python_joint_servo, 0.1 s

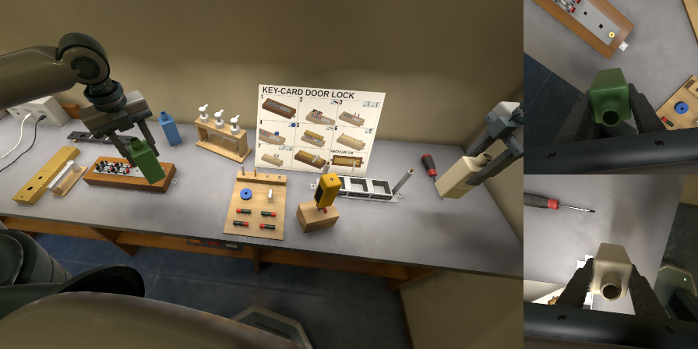R joints 91 53 -87 92 -90 93 118, 639 -374 220, 0 0 -100, -98 -20 0, 52. L joints 78 84 -73 127 92 -95 -80, 418 463 221, 0 0 -100, 84 -54 0, 52. Torso joints 763. Base. Camera 127 25 661, 59 20 -78, 31 -95 0
right.servo_j([1.582, 0.926, -1.525, 1.611, -1.565, 1.623, 2.057])
right.gripper.move(0.052)
left.servo_j([1.365, 1.474, -1.277, 2.212, 1.602, -1.655, -1.401])
left.gripper.move(0.052)
torso.move(0.763)
base.move(0.000, 0.000, 0.000)

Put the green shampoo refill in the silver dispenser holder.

right.servo_j([1.582, 0.928, -1.525, 1.612, -1.564, 1.623, 2.056])
right.gripper.move(0.042)
left.servo_j([1.406, 1.306, -1.284, 2.230, 1.611, -1.701, -1.131])
left.gripper.move(0.042)
